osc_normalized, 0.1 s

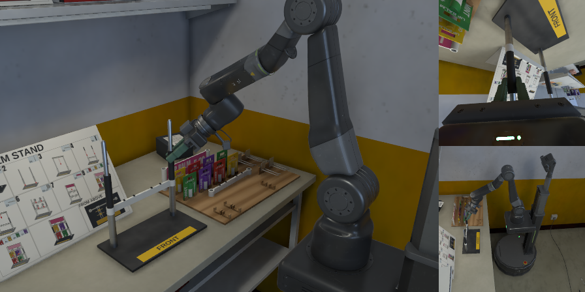R 564 89 210, 53 53 -67, -71 71 0, 18. Base. Camera -225 885 708, 56 -73 -38, -79 -61 1

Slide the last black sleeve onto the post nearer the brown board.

[0.000, 0.000, 0.000, 0.000, 0.000, 0.000, 0.42, 0.000, 0.000, 0.000]
